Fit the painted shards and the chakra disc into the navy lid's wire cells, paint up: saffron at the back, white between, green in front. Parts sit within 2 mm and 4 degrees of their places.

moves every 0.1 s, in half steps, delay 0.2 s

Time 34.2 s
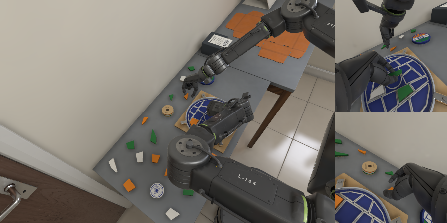C556 R509674390483594470414500550013t513521604i513556605m505537562r492534555l482533550e601594401 L541674364518594529584500446003t513472605i513449605m505463561r492466554l482467549e503605285

R497524523e488520495 L541528515
R498518508501502502500e488514495 L522522506
R500510500e494506497
R501504497e499504498 L501504497500500500500
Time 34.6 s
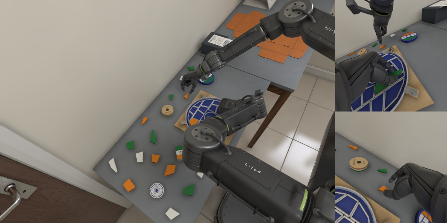C556 R508678397483594470414501551012t512521604i513557605m505537562r492534556l482533550e601598401 L552679369518594529585500447003t513472605i513449605m505463561r492466554l482467549e512612295

hold
hold
hold
hold
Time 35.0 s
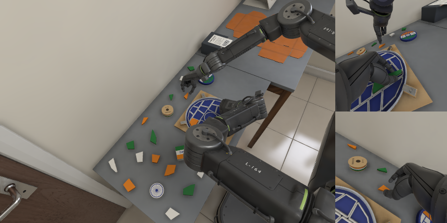C556 R508679398482594471414500552012t512521604i513557605m505537562r492534556l482533550e601599401 L552680369518594529585500447003t512472605i513449605m505463561r492466554l482467549e513613296

hold
R501498495
R500498493 L500498496
hold
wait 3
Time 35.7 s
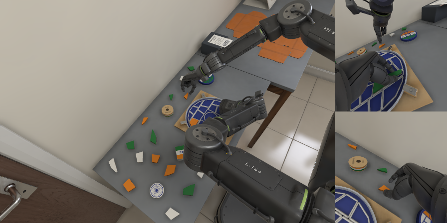C556 R508679397482594471414500552012t512521604i513557605m505537562r492534556l482533550e601599401 L552680369518594529585500447003t512472605i513449605m505463561r492466554l482467549e513613296

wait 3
R501522497 L497504499500496500500e504516500
R501542497 L496510500500492500500e505526497
R501546497 L496514500
R498532497t501503500i500497500 L497514499i500501500
R501516497t500505500i500495500 Lt500499500i500501500
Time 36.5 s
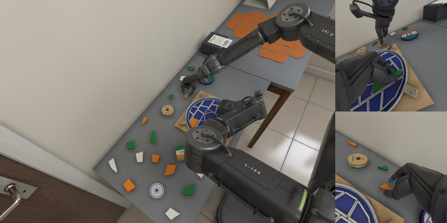C556 R508683397482594470414500552012t512521604i513557605m505537562r492534556l482533550e600601401 L552681369517594529586500449003t512472605i513449605m505463561r492466554l482467549e513614295

Ri500495500 Lt500501500i500499500
Rt500504500i500494500 Lt500502500i500499500
Rt500504500i500494500 Lt500503500i500498500
Rt500504500i501494500 Lt500503500i500497500
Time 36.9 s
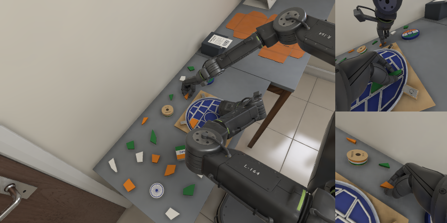C556 R508686397482594470414500552005t513526604i513551606m505537562r492534556l482533550e599604400 L552683369517594529587500450004t513473605i513448605m505463561r492466554l482467549e513617295

R501500497502500499500t500501500i501498499r500500499l500500499 Lt500503500i500498500m500500501
Rt500501499m500500499 Lr500500501l500500501
R501498497r500500498 Lm500500501
R501490497i500498499 Lm500500501
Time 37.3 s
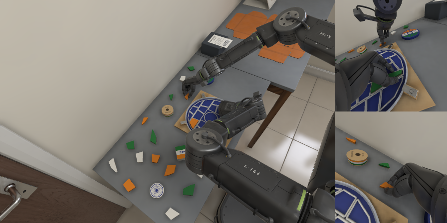C556 R508686397482594471414500552004t513526605i514550606m505537562r492534555l482533550e599604400 L552683369517594530587500450009t512476605i513446605m505463561r492466555l482467549e513617295

R503476498500502500500
R519454496500510500500
R541436494500520500500 Ll500501500
R575430493500534500500e587480530
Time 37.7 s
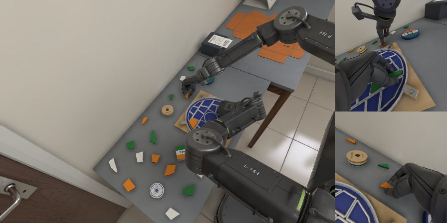C556 R509683397482594471415500553005t513525604i513550605m505537561r492534554l482533549e601603401 L552683369517594529587500450009t512476605i513446605m505463562r492466555l482467550e513617295

R605438494500548500500
R630456493500560500500
R644474492500568500500
R651492492500572500500e610518505
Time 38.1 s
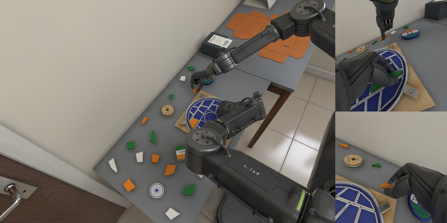C556 R521674397477594475427500568005t513525604i513550605m505537561r492534554l482533549e613601405 L552683369517594529587500450009t512477605i513446605m505463562r492466555l482468550e513617295

R653506491500572500500e597516499 L501498497
R647520492500570500500e580516494 L501488497
R634534491500564500500 L497476499t500501500i499497500
R605544494500550500500 L484460505502496499500t500503500i499496500
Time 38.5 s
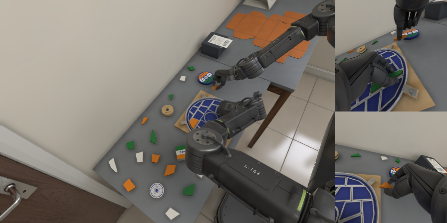C556 R548673397468594488464500593005t513525604i513550605m505537561r492534554l482533549e636604406 L552683369517594529587500450009t512477605i513446605m505463562r492466555l482468550e513616295

R578550494499536498500 L463452512502492499500
R546542496499522498500 L434452525503484498500i500498500
R523530496 L406458537505478497500e480474486
L384470548508474498500e486484488
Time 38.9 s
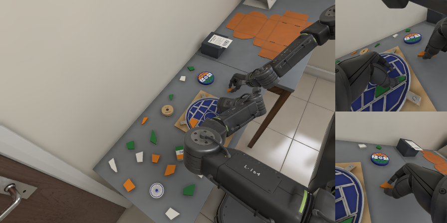C556 R563681396466594496488500599005t513525604i513550605m505537561r492534554l482533549e642608405 L547676371516594531589500454014t512479605i512442605m505463562r492466555l482468550e511613294

R501506497 L370482551510470497500e490490492
L363492555511470498500e497502495
L359498556511468498500e506504506
L357502557509468499500e516510516
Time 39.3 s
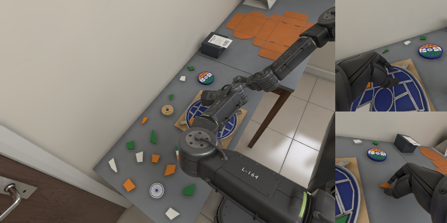C556 R564683396466594496490500600005t513525604i513550605m505537561r492534554l482533549e641608405 L529672379513592536594500466014t512479605i513442605m505463562r492466555l482468550e509611292

L360504555509468499500
L369510554510470501500e541538529
L381516547510472501500e554552536
L405526535507478500500e560550539
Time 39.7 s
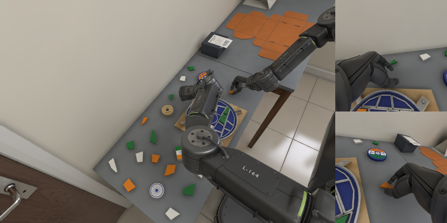C556 R564683396466594496490500599005t513525604i513550605m505537561r492534554l482533549e641608405 L505673389508590542599499483014t512479605i513442605m505463562r492466555l482468550e511612294

L432532522505484501500
L462530511504490502500
L483520503504494502500
hold
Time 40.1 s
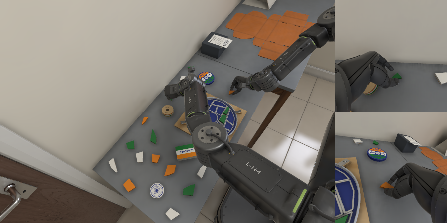C556 R564683396466594496490500599005t513525604i513550605m505537561r492534554l482533549e641608405 L490677395503589546600499495014t512479605i513442605m505463562r492466555l482468550e519619300

R501498497 L501504497
hold
hold
hold
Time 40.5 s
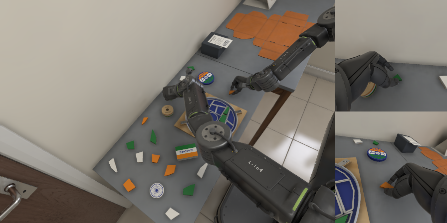C556 R564683396466594496490500599005t513525604i513550605m505537561r492534554l482533549e641608405 L488679396501588547600500497014t512479605i513442605m505463562r492466555l482468550e522621302

hold
hold
hold
L502498496
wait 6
R500506500502502499500 L498520497
R498514501502504499500 L498540497
R498520501500506500500 L498546497
